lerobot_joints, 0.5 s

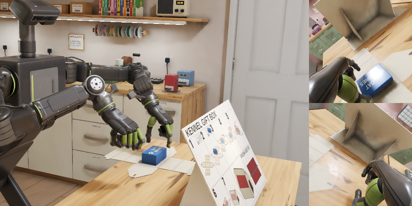R joints 74 42 -65 109 -127 85 -117, 530 -146 116, 0 10 -99, 100 -2 0, 21, tips 17 21 107, 17 72 108, 6 44 75, -10 40 66, -22 39 60. L joints 86 43 -88 107 -121 65 -117, 531 115 68, -3 -10 -99, -99 17 1, 49, tips 15 -3 124, 15 -90 125, 6 -44 74, -10 -40 66, -21 -39 59. Torso joints 384. Base. Camera 1065 -1198 529, -38 90 -22, 92 40 3
{"right_j1.pos": 74.4, "right_j2.pos": 42.5, "right_j3.pos": -64.6, "right_j4.pos": 109.4, "right_j5.pos": -126.9, "right_j6.pos": 85.4, "right_j7.pos": -117.3, "right_grip.pos": 22, "right_thumb_x.pos": 16.7, "right_thumb_y.pos": 21.5, "right_thumb_z.pos": 106.8, "right_index_x.pos": 16.6, "right_index_y.pos": 71.9, "right_index_z.pos": 108.0, "right_middle_x.pos": 6.2, "right_middle_y.pos": 43.8, "right_middle_z.pos": 74.6, "right_ring_x.pos": -9.7, "right_ring_y.pos": 39.9, "right_ring_z.pos": 66.4, "right_little_x.pos": -21.6, "right_little_y.pos": 39.3, "right_little_z.pos": 59.8, "left_j1.pos": 86.1, "left_j2.pos": 43.0, "left_j3.pos": -88.5, "left_j4.pos": 106.6, "left_j5.pos": -121.4, "left_j6.pos": 65.0, "left_j7.pos": -117.5, "left_grip.pos": 51, "left_thumb_x.pos": 15.3, "left_thumb_y.pos": -2.8, "left_thumb_z.pos": 124.5, "left_index_x.pos": 15.2, "left_index_y.pos": -90.2, "left_index_z.pos": 124.8, "left_middle_x.pos": 6.1, "left_middle_y.pos": -43.7, "left_middle_z.pos": 74.3, "left_ring_x.pos": -9.8, "left_ring_y.pos": -40.1, "left_ring_z.pos": 66.2, "left_little_x.pos": -21.1, "left_little_y.pos": -38.9, "left_little_z.pos": 59.5, "t1.pos": 384.0, "forward.pos": 0.0, "left.pos": 0.0, "turn_left.pos": 0.0}

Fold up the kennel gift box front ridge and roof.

{"right_j1.pos": 77.1, "right_j2.pos": 23.4, "right_j3.pos": -70.7, "right_j4.pos": 86.3, "right_j5.pos": -134.1, "right_j6.pos": 80.7, "right_j7.pos": -120.3, "right_grip.pos": 16, "right_thumb_x.pos": 17.2, "right_thumb_y.pos": 25.9, "right_thumb_z.pos": 104.8, "right_index_x.pos": 18.3, "right_index_y.pos": 64.1, "right_index_z.pos": 105.8, "right_middle_x.pos": 6.2, "right_middle_y.pos": 43.8, "right_middle_z.pos": 73.6, "right_ring_x.pos": -9.7, "right_ring_y.pos": 39.9, "right_ring_z.pos": 65.4, "right_little_x.pos": -20.6, "right_little_y.pos": 39.3, "right_little_z.pos": 58.8, "left_j1.pos": 81.6, "left_j2.pos": 54.7, "left_j3.pos": -85.2, "left_j4.pos": 102.3, "left_j5.pos": -102.5, "left_j6.pos": 50.7, "left_j7.pos": -140.9, "left_grip.pos": 32, "left_thumb_x.pos": 15.6, "left_thumb_y.pos": -16.3, "left_thumb_z.pos": 108.7, "left_index_x.pos": 15.9, "left_index_y.pos": -78.0, "left_index_z.pos": 110.2, "left_middle_x.pos": 6.1, "left_middle_y.pos": -43.7, "left_middle_z.pos": 74.2, "left_ring_x.pos": -10.3, "left_ring_y.pos": -40.7, "left_ring_z.pos": 65.8, "left_little_x.pos": -20.9, "left_little_y.pos": -38.9, "left_little_z.pos": 59.5, "t1.pos": 384.0, "forward.pos": 0.1, "left.pos": 0.1, "turn_left.pos": 0.0}
